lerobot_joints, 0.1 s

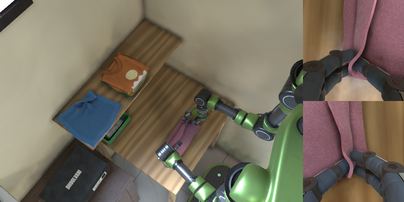R joints -2 -4 92 15 -100 -8, 468 -138 827, 44 33 -83, 88 0 47, 0, tips 0 -10 146, 12 3 147, -12 5 146. L joints -13 -3 91 17 -97 3, 466 69 827, 45 -32 -83, -88 0 -47, 0, tips 0 7 146, 12 -6 148, -12 -6 148. Torso joints 735. Base. Camera 183 499 2493, 28 -34 -90, -81 -58 -4
{"right_j1.pos": -1.6, "right_j2.pos": -4.2, "right_j3.pos": 91.7, "right_j4.pos": 15.1, "right_j5.pos": -100.1, "right_j6.pos": -8.3, "right_grip.pos": 0, "right_thumb_x.pos": 0.0, "right_thumb_y.pos": -10.3, "right_thumb_z.pos": 145.6, "right_index_x.pos": 11.5, "right_index_y.pos": 3.3, "right_index_z.pos": 147.0, "right_middle_x.pos": -11.5, "right_middle_y.pos": 5.0, "right_middle_z.pos": 146.3, "left_j1.pos": -13.0, "left_j2.pos": -3.4, "left_j3.pos": 90.8, "left_j4.pos": 17.0, "left_j5.pos": -96.7, "left_j6.pos": 3.1, "left_grip.pos": 0, "left_thumb_x.pos": 0.0, "left_thumb_y.pos": 7.3, "left_thumb_z.pos": 146.4, "left_index_x.pos": 11.5, "left_index_y.pos": -5.6, "left_index_z.pos": 147.7, "left_middle_x.pos": -11.5, "left_middle_y.pos": -5.7, "left_middle_z.pos": 147.6, "t1.pos": 735.0, "forward.pos": 0.0, "left.pos": 0.0, "turn_left.pos": 0.0}

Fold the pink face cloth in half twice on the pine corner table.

{"right_j1.pos": -1.5, "right_j2.pos": -3.7, "right_j3.pos": 91.5, "right_j4.pos": 15.1, "right_j5.pos": -100.5, "right_j6.pos": -8.2, "right_grip.pos": 13, "right_thumb_x.pos": 0.0, "right_thumb_y.pos": -23.3, "right_thumb_z.pos": 145.0, "right_index_x.pos": 11.5, "right_index_y.pos": 20.9, "right_index_z.pos": 146.5, "right_middle_x.pos": -11.5, "right_middle_y.pos": 22.1, "right_middle_z.pos": 146.8, "left_j1.pos": -12.9, "left_j2.pos": -2.8, "left_j3.pos": 90.5, "left_j4.pos": 17.0, "left_j5.pos": -97.1, "left_j6.pos": 3.1, "left_grip.pos": 12, "left_thumb_x.pos": 0.0, "left_thumb_y.pos": 21.8, "left_thumb_z.pos": 145.3, "left_index_x.pos": 11.5, "left_index_y.pos": -21.7, "left_index_z.pos": 146.6, "left_middle_x.pos": -11.5, "left_middle_y.pos": -21.7, "left_middle_z.pos": 146.5, "t1.pos": 734.9, "forward.pos": 0.0, "left.pos": 0.0, "turn_left.pos": 0.0}
